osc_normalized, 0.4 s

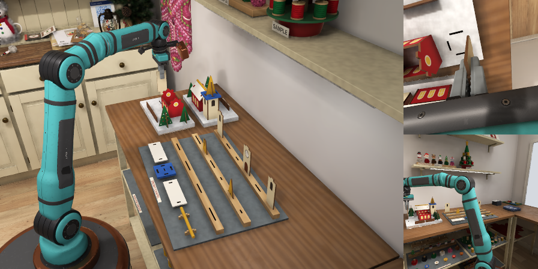R 743 261 148, -1 0 -100, 27 96 0, 3. Base. Camera -140 -1181 893, 51 66 -54, 78 -62 -2

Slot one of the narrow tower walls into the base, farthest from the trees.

[0.002, -0.004, -0.031, -0.004, 0.005, 0.000, 1.00, 0.000, 0.000, 0.000]
